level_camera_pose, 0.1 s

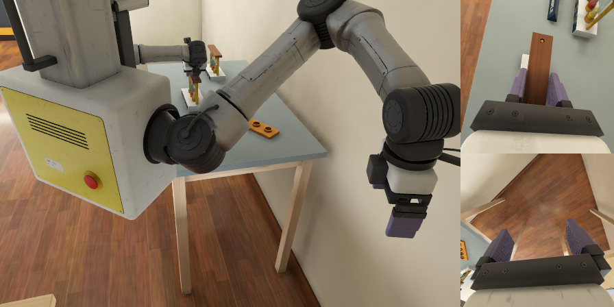R 284 350 359, 15 99 3, -17 6 -98, 94. L -146 508 1330, -20 70 69, 96 0 28, 37. Base. Camera 658, 3 58 81, 100 -5 0
R571587340515599503483506402094 L463627582480570569596500528037 B500500500

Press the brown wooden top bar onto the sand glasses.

L463629582480570569596500528026
